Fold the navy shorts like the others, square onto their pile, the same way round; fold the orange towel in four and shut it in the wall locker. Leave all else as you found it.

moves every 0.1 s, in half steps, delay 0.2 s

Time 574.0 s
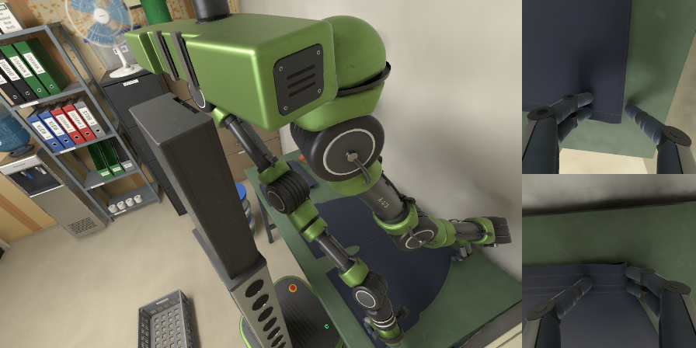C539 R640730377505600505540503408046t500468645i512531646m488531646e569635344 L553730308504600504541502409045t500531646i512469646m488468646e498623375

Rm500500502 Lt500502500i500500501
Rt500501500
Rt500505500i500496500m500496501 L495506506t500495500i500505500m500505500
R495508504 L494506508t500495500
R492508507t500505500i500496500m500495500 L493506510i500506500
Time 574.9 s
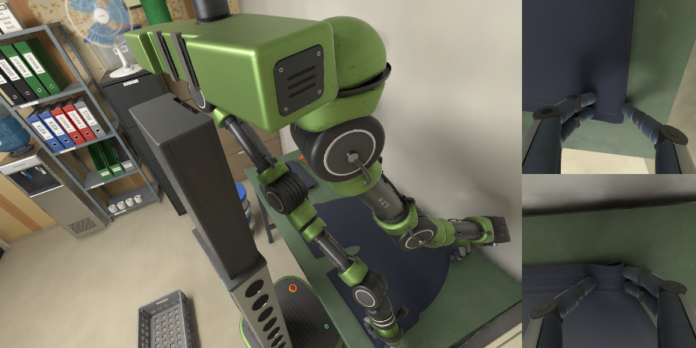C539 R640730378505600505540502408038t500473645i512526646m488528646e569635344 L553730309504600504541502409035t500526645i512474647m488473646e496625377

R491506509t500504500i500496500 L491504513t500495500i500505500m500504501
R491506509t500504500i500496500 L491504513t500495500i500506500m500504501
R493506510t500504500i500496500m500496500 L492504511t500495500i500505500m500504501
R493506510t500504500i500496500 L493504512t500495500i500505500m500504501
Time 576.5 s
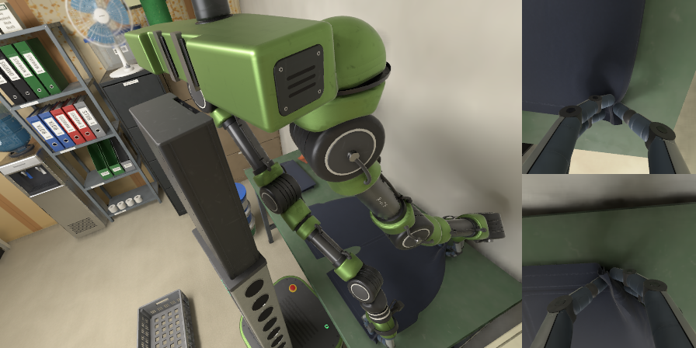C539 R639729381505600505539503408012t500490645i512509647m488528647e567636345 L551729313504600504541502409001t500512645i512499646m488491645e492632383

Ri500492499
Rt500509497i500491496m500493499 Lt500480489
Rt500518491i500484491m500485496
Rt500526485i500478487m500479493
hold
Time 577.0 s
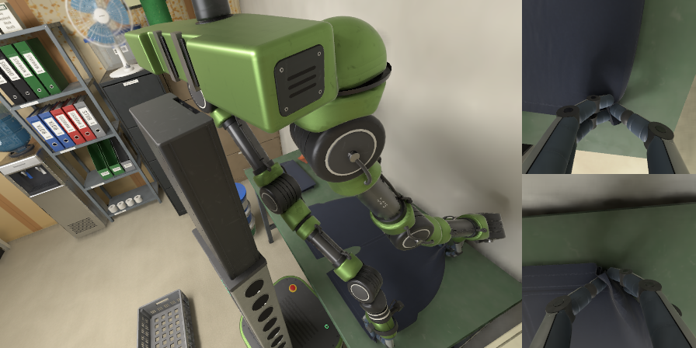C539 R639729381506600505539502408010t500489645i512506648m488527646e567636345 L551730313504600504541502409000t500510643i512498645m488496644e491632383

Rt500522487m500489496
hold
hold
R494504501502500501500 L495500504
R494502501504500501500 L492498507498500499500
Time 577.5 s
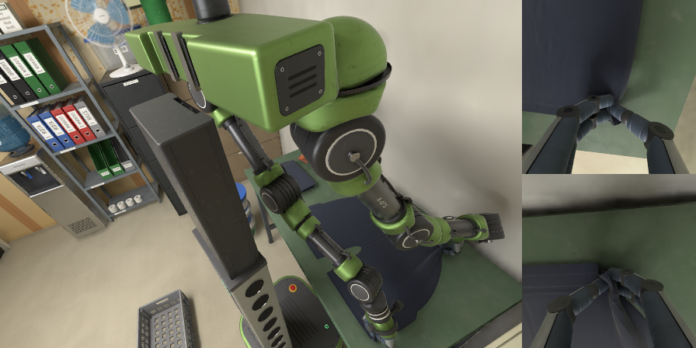C539 R639730381506600505539503408002t500493643i512506647m488516644e567636345 L551730313504600504541502409000t500510643i512498645m488496644e491632383

R494498505510498500500 L491494513494500498500
R491494509516498499500 L489486519489500495500
R491488513521496498500 L486476527484500491500
R489484515526496499500 L484468533481502489500
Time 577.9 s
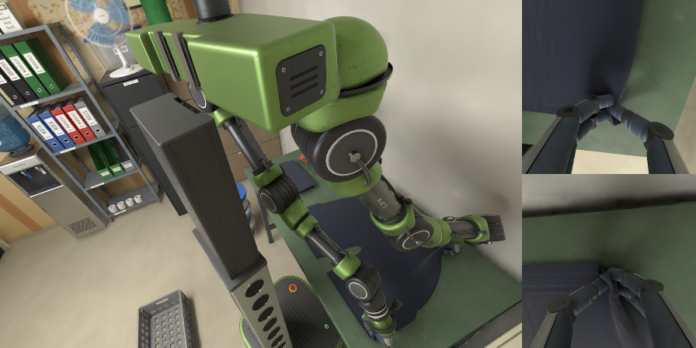C539 R639730382506599510540507409002t500493643i512506647m488516644e566637344 L551729314505600501541499409000t500510643i512498645m488496644e488635387

R488478516531496498500 L480464540478502486500
R487476518534496498500 L481460543476502485500
R487476521534498498500 L479458546475502484500
R490476520532498496500 L478456543475500487500
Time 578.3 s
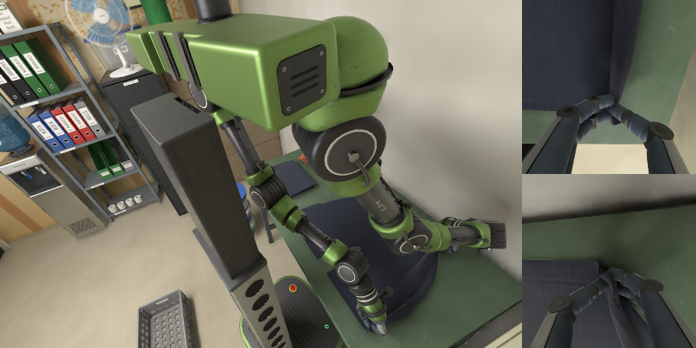C539 R637727384506597524542519411002t500493643i512506647m488516644e565637343 L548724319511599491540487409000t500510643i512498645m488496644e480642398

R489476522531498498500 L479456546475500487500
R487474521528498498500 L479456546477500488500
R486474522527500497500 L479456546478500486500
R486476522524500498500 L480454545479500487500
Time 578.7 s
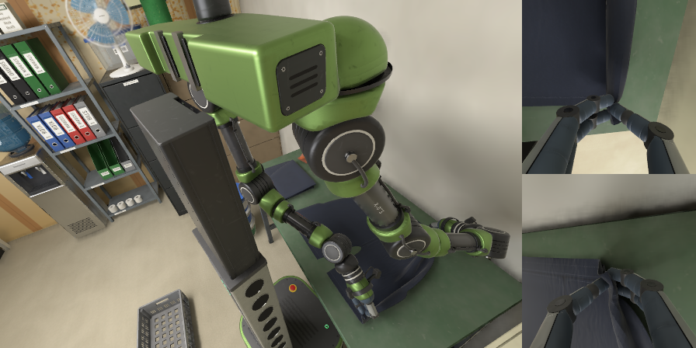C539 R636723389507590544543537418001t500493643i512506647m488516644e563639340 L545716327520595475537469413000t500510643i512498645m488496644e466648414

R487476521521500498500 L479456542481500489500
R490476520518500499500 L480460540483500490500
R491480519514500498500 L482466534486500492500
R491484516511500498500 L487472528489500495500
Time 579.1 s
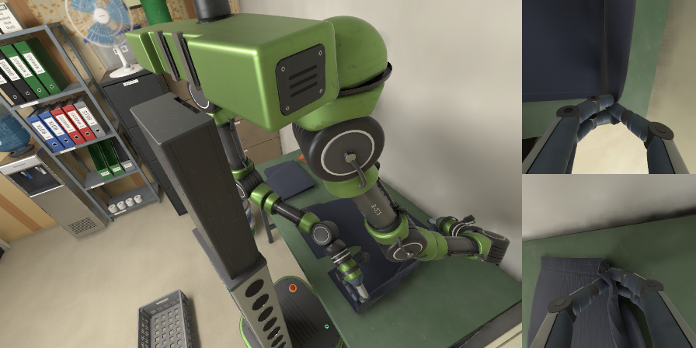C539 R634719392508584554544546422001t500493643i512506647m488516643e562639340 L542709334526590466535458416000t500510643i512498645m488496644e458649422

R492488511507500500500 L490480520
L492486514497500498500
R496494505
hold
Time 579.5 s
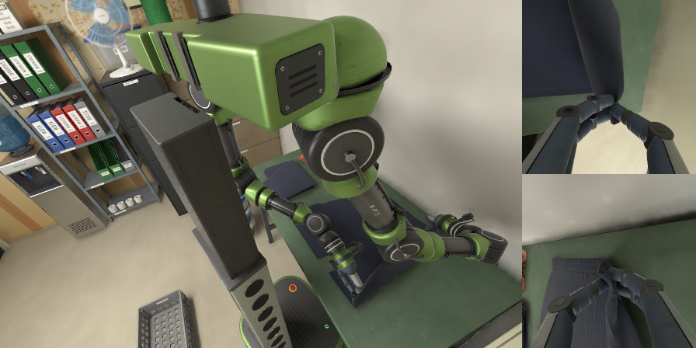C539 R633716395508580559544550425001t500493643i512506647m488516643e560640340 L541704338529587460534452419000t500510643i512498645m488496644e451649427

hold
R497498500
hold
R497498500501500498500
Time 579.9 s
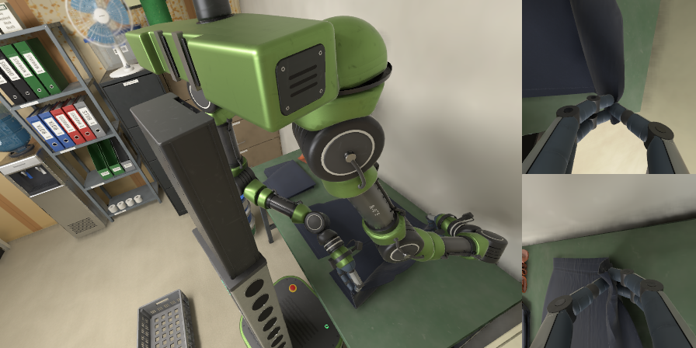C539 R633716395508580559544550425001t500493643i512506647m488516643e560640340 L541704339529587460534452419000t500510643i512498645m488496644e451649427

hold
hold
Rt500522488
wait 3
Ri500477488
L496496502498500499500
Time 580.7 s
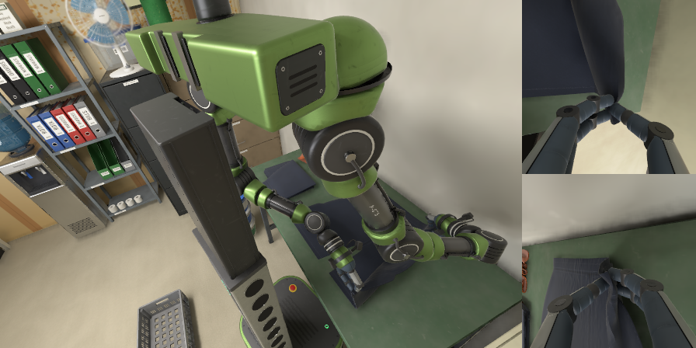C539 R633716395508580559544551426001t500493643i512506647m488516643e560640340 L540704339529587460534452419000t500510643i512498645m488496644e451649427

R496496502 L495494504
R496492505503500500500 L493490510497500498500
R494490508 L492484514497500498500
R495486511504502501500 L490478520495500496500
R492484514 L487474525492500497500
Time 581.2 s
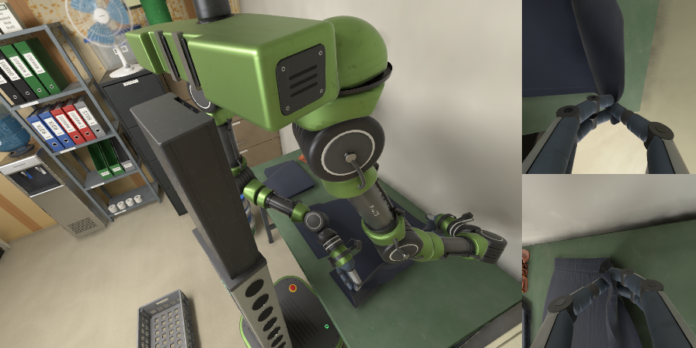C539 R633716395508580560544551426001t500493644i512507647m488516643e559640340 L540703340529586459533451420000t500510643i512498645m488496644e450649428

R490480517503500500500 L483468530492500497500
R487476521 L481462536492500497500
R488472523 L479452542492500497500
R488468526498500499500 L479444546492500497500
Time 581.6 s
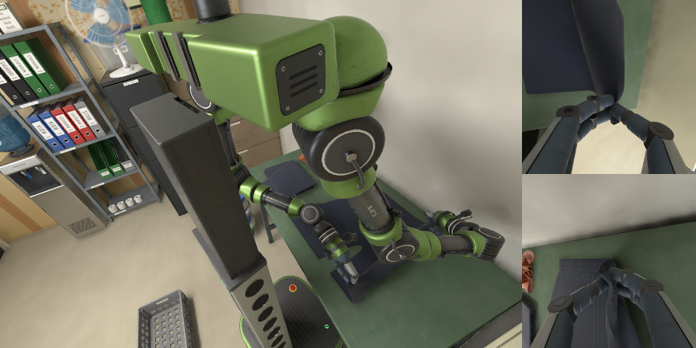C539 R632713398508579561543552427001t500493644i512507647m488516643e558641340 L538698344531584456533447422000t500510643i512498645m488496644e446649431

R487464528496500499500 L478438551492500497500
R485460531493498502500 L477434552492502497500
R485458531490498503500 L475432554493502500500
R486460532489498502500 L475432554493500500500
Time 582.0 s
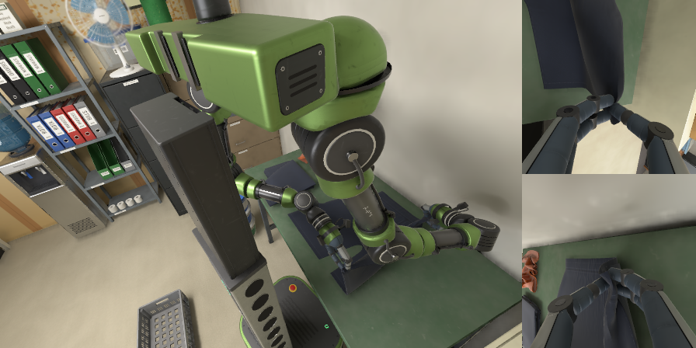C539 R630708402508580560544551426001t500493644i512507647m488516643e554643341 L535689352532582452532443424000t500509643i512498645m488496644e438647434

R488464531487498501500 L475436554493500500500
R486466532486498502500 L475442554493500500500
R486470532486500502500 L475452554
R486476532486500502500 L477460555494500501500
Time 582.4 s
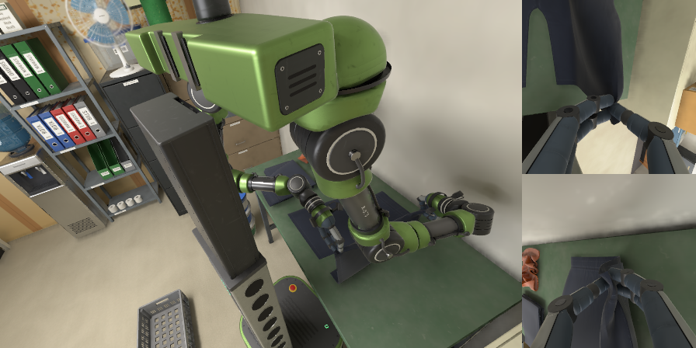C539 R628701408506584553544546423001t500493644i512507647m488516643e550644343 L531677362532579448531439427000t500509643i512498645m488496644e427644435

R485480531486500499500 L475468554
R485482531486500499500 L475472554496502502500
R486486532487500498500 L475480554
R486492532488502499500 L474490556
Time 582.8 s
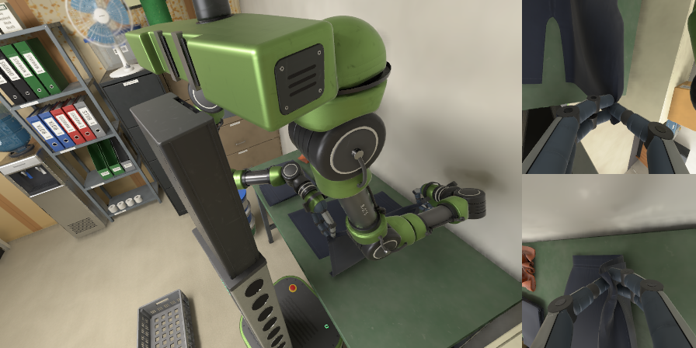C539 R625698413506589546544539419001t500493643i512507647m488516643e549644345 L527671371532578446531437429000t500509643i512498645m488496644e419642432

R486498532488502496500 L474500556500500503500
R485504534488502496500 L473510557502500504500
R484508533488502496500 L475518558504500505500
R482512534488502496500 L475524558506500505500
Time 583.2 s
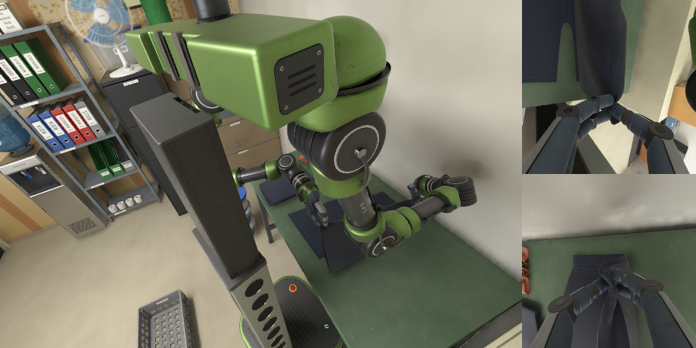C539 R623697419507592539543532416001t500493643i512507647m488516643e548644347 L523670381530578445532438429000t500509643i512498645m488496644e414640424

R484516535488502493500 L475532558508500506500
R484518535488502493500 L475538558511502508500
R485522534488502493500 L475544558511502508500
R485524534486502495500 L475548558514502508500
